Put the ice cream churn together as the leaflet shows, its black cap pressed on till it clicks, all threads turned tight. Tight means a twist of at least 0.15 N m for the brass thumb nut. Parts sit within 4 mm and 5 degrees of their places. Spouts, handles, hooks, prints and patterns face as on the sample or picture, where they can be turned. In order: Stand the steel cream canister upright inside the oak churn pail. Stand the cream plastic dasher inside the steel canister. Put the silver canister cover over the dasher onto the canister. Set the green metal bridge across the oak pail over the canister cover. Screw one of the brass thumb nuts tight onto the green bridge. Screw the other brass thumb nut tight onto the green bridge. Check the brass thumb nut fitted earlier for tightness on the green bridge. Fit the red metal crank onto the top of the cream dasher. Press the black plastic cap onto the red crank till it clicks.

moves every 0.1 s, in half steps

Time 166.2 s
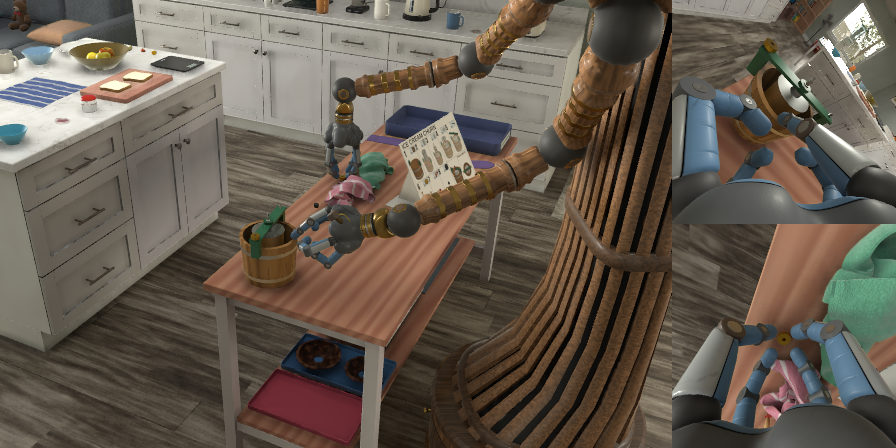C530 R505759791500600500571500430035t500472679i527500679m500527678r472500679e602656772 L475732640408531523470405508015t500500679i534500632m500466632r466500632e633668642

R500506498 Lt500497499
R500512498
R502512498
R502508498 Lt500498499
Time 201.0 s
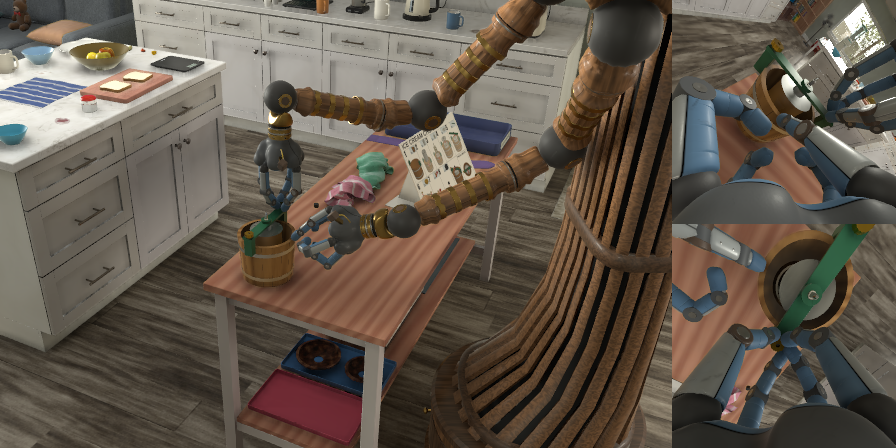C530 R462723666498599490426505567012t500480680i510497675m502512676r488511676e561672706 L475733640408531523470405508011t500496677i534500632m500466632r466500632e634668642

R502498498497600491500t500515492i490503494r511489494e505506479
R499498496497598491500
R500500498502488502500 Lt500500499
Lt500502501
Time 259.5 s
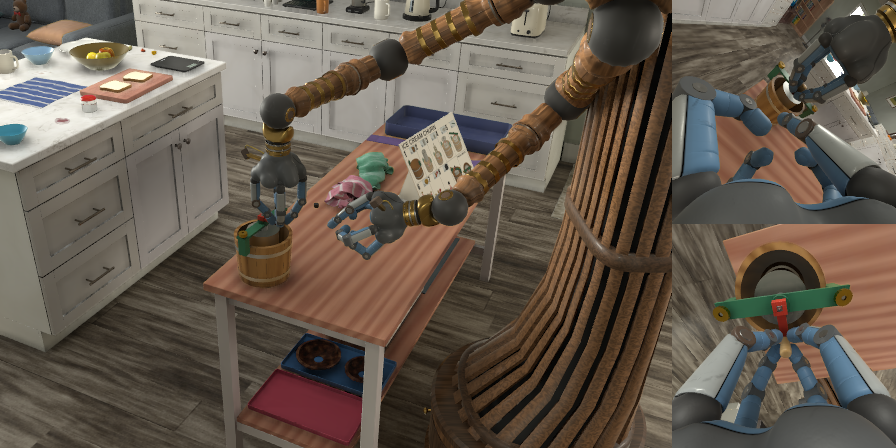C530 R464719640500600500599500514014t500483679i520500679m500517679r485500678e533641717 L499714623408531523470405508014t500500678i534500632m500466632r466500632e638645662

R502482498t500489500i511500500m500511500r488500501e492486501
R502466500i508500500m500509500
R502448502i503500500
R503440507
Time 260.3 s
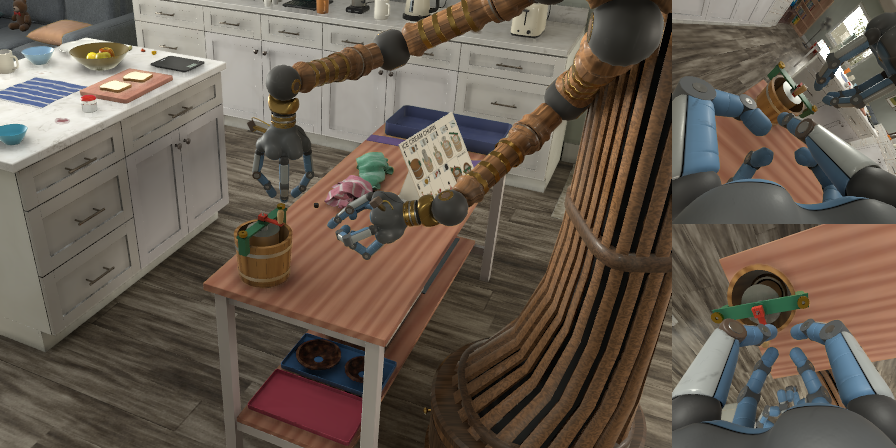C530 R467707654499600500600501508034t500473679i527500679m500527679r474500679e536637729 L499714623408531524470405508014t500500678i534500632m500466632r466500632e638645662

R523526599500512498500
R521532596500514498500e549520564
R522536594500514498500
R520538594500514500500
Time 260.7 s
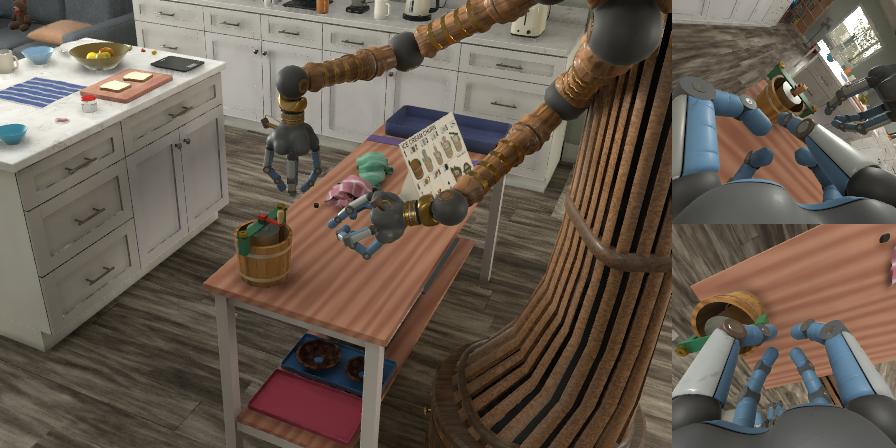C530 R471714675500600500600500498034t500473679i527500679m500527679r474500679e547643744 L499714623408531523470405508014t500500678i534500632m500466632r466500632e638645662

R520540594502514500500
R522542594502514498500
R520544594500516500500
R522546592500516500500
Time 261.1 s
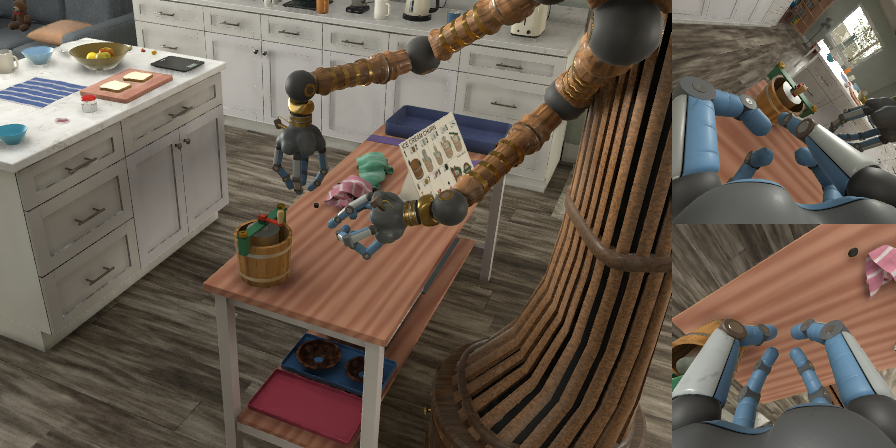C530 R475724697500600499599500486034t500473679i527500679m500527679r474500679e560648754 L499714623408531523470405508014t500500678i534500632m500466632r466500632e638645662

R522546592502514500500
R520546590502514500500
R520548590502514498500
R518546592500512500500e541506525
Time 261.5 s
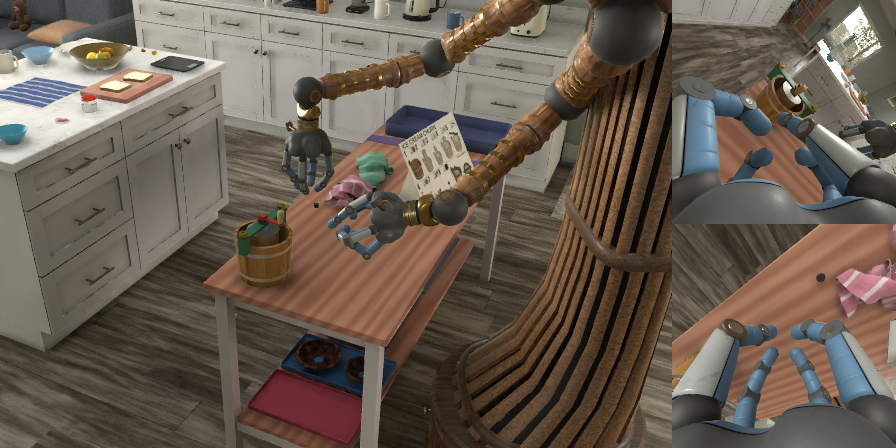C530 R480735717500600500597500476034t500473679i527500679m500527679r474500679e572652760 L499714623408531523470405508014t500500678i534500632m500466632r466500632e638645662

R520548590500512500500
R521546588502512500500
R518544578502510500500
R516536567500506500500
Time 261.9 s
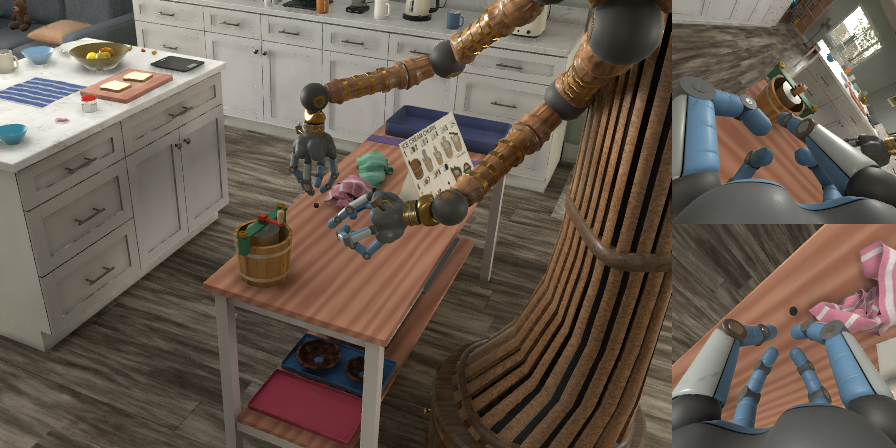C530 R483746736500600500595500469034t500473679i527500679m500527679r474500679e580654764 L499714623408531523470405508014t500500678i534500632m500466632r466500632e638645662

R511524548500504500500
R506514527
R504506511502502502500
hold
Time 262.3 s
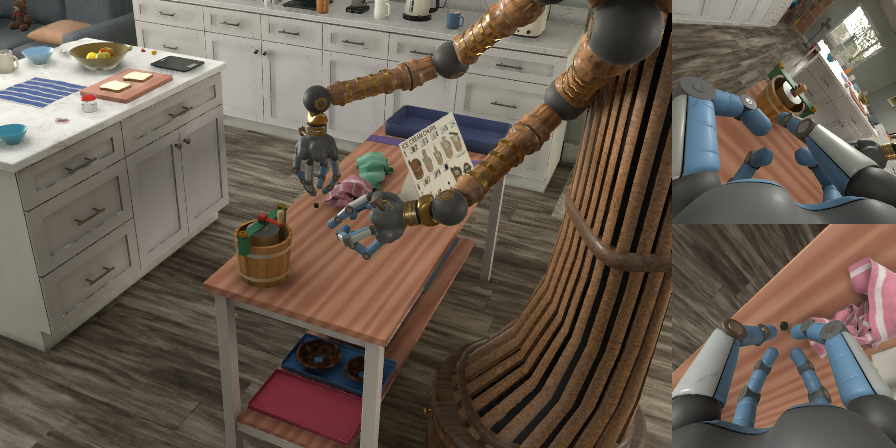C530 R485749742500600500594500467034t500473679i527500679m500527679r474500679e583654765 L499714623408531523470405508014t500500678i534500632m500466632r466500632e638645662

R502496500502500500500
R500496498
R500500498
R500514498
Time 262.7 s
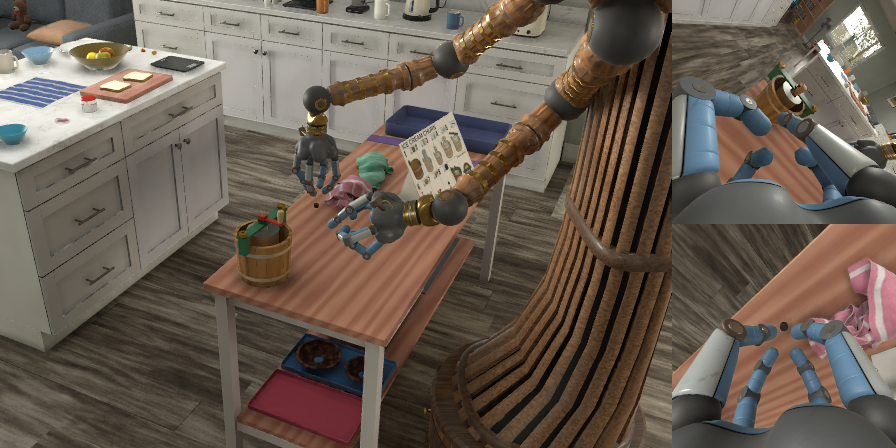C530 R484750742500600500594500467034t500473679i527500679m500527679r474500679e583654765 L499714623408531523470405508014t500500678i534500632m500466632r466500632e638645662

R500530500
R502544500
R502548498
R503540496
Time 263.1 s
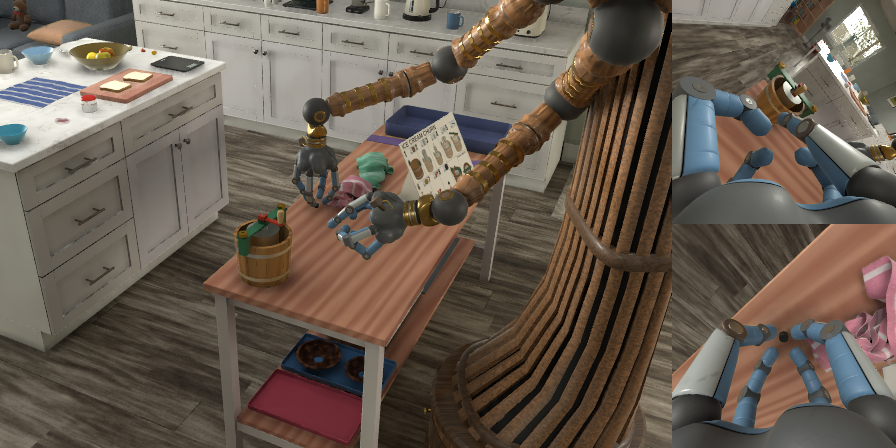C530 R484758742500600500594500467034t500473679i527500679m500527679r474500679e582657762 L499714623408531523470405508014t500500678i534500632m500466632r466500632e638645662

R500526498
R502512498
R502502498
Rr499499500
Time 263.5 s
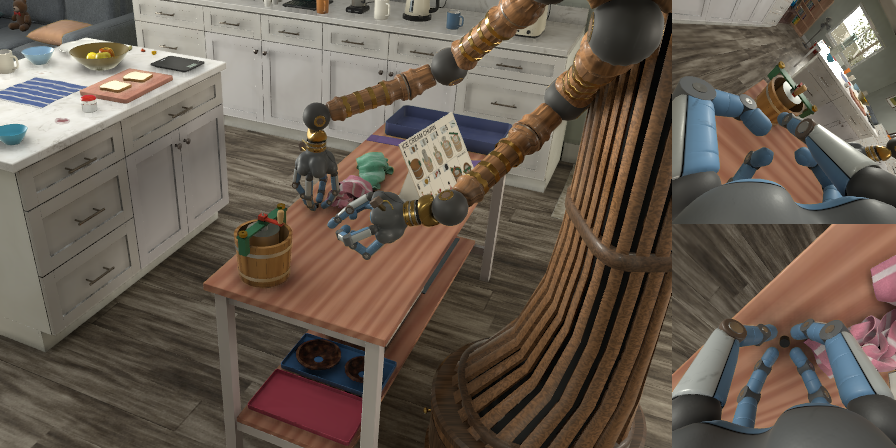C530 R484762742500600500594500467034t500473679i527500679m500527679r474500679e581658760 L499714623408531523470405508014t500500678i534500632m500466632r466500632e638645662

Rr498499500 L502500498
Rt500503500i497500500m500497500r503499500
Rt500505500i495500500m500495500r505500500
Rt500505500i495500500
Rt500505500i495500500m500495500r505500500
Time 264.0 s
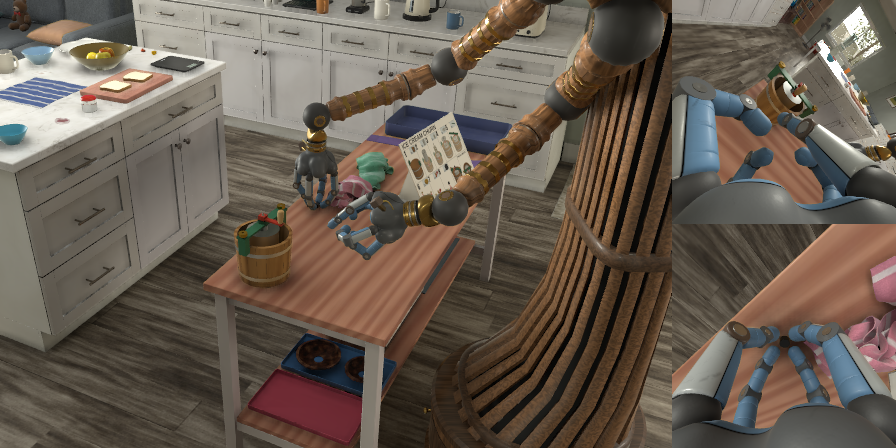C530 R484762742500600500594500467025t500478679i523500679m500523679r478500679e581658760 L499714623408531523470405508014t500500678i534500632m500466632r466500632e638645662

Rt500505500i495500500m500495500r505500500
Rt500505500i495500500m500495500r505500500
Rt500505500i494500500m500495500r505500500
Rt500505500i494500500m500495500r505500500
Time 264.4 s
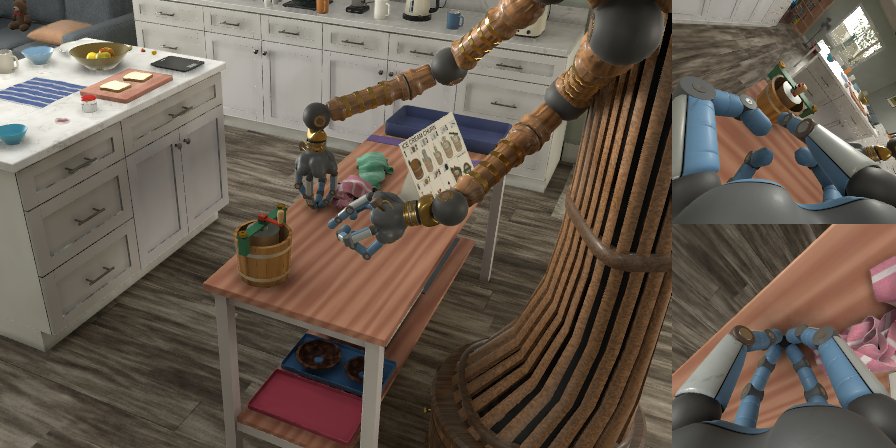C530 R484762742500600500594500467014t500484679i517500679m500517679r483500679e581658760 L499714623408531523470405508014t500500678i534500632m500466632r466500632e638645662

Rt500505500i494500500m500495500r505500500
Rt500502499i497500498m500497498r503500498
Rt500504497i492500495m500492495r508500495
Rt500507494i488500492m501488492r512500492
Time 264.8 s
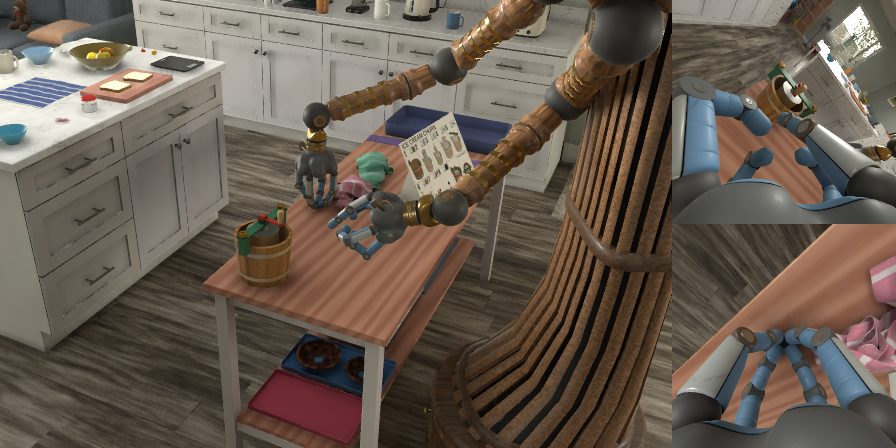C530 R484762742500600501594500467011t500485679i516500679m500516679r485500679e581658760 L499714623408531523470405508014t500500678i534500632m500466632r466500632e638645662

Rt500508495
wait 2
R505498497r511501494
R505494497
R502488498
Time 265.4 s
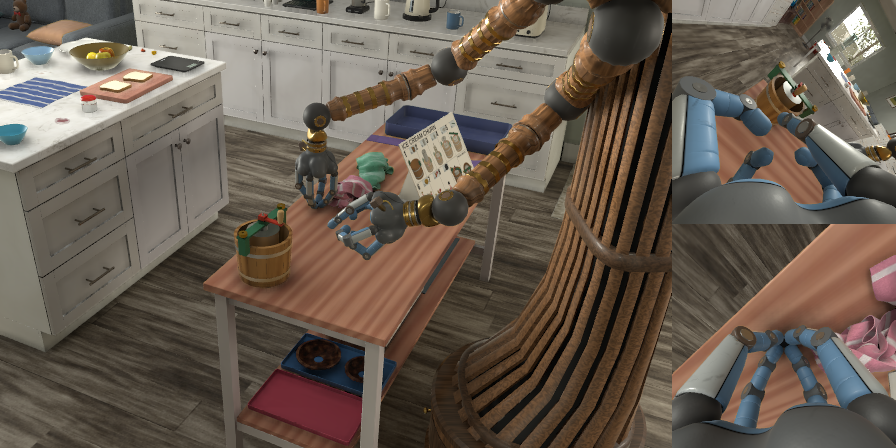C530 R484762742500600500594500467010t500485678i515500679m500515678r485500678e581658761 L499714623408531523470405508014t500500678i534500632m500466632r466500632e638645662

R500482500
R500474498
R503464496
R501444494
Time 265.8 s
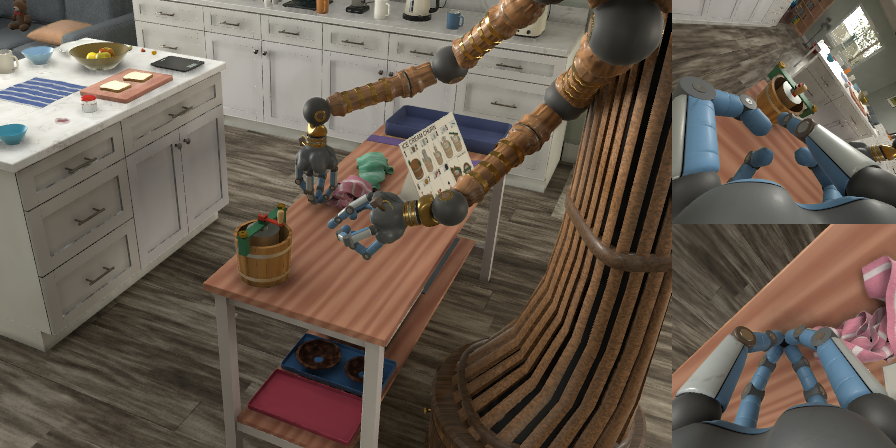C530 R484757742500600500594500467010t500485678i515500679m500515678r485500678e582657762 L499714623408531523470405508014t500500678i534500632m500466632r466500632e638645662

R498426488500498500500
R494416475500496498500e487470520
R490412462500496498500e475468516
R484414447500494498500
